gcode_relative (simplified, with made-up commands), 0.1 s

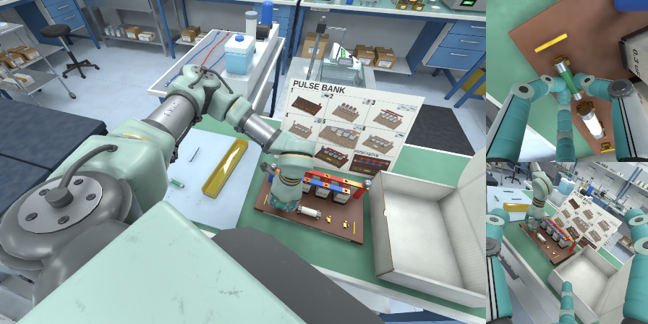R 279 -277 332, 52 84 -12, 84 -53 -11, 142, tips 0 -82 147, 71 41 147, -71 41 147. L 400 140 38, 0 -1 -100, 92 39 0, 8, tips 0 18 146, 7 -6 144, -4 -7 146. Base. Head 39 51. Camera 84 46 635, 49 39 -78, 62 -78 0

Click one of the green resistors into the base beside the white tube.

T2 G91 G1 X-0.1 Y0.0 Z0.3 A0.0 B0.0 C0.0 S10.6
T2 M100 (thumb) 0.0 1.7 0.1
T2 M100 (index) 1.6 -0.9 0.4
T2 M100 (middle) -1.3 -0.6 0.0
